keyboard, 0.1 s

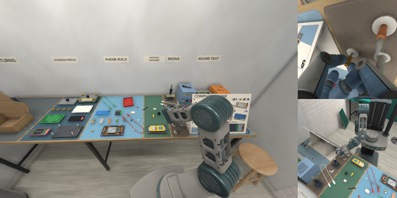R 265 639 501, 49 80 34, -58 0 82, 5, tips 0 -13 158, -23 0 98, 0 11 158, -41 0 157. Camera 1499, 0 63 78, 100 0 0

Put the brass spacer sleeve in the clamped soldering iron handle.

> r22 w1 q2 x5
